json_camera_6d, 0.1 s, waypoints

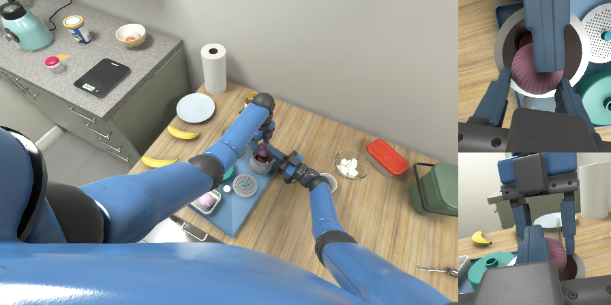R 156 -12 867, -78 -60 19, 62 -69 38, 0. L 127 -31 915, 7 58 81, -80 52 -29, 54. Base. Camera 917, 0 -49 -87
{"right": {"position": [0.156, -0.012, 0.867], "rotation": [0.096, -0.413, -0.906, 0.618, -0.688, 0.380], "gripper": 0.000}, "left": {"position": [0.127, -0.031, 0.915], "rotation": [0.590, 0.633, -0.501, -0.804, 0.517, -0.293], "gripper": 0.054}, "base": [0.000, 0.000, 0.000]}

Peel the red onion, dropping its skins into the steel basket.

{"right": {"position": [0.156, -0.011, 0.867], "rotation": [0.101, -0.410, -0.906, 0.616, -0.690, 0.381], "gripper": 0.000}, "left": {"position": [0.132, -0.034, 0.916], "rotation": [0.467, 0.700, -0.540, -0.882, 0.409, -0.233], "gripper": 0.045}, "base": [0.000, 0.000, 0.000]}
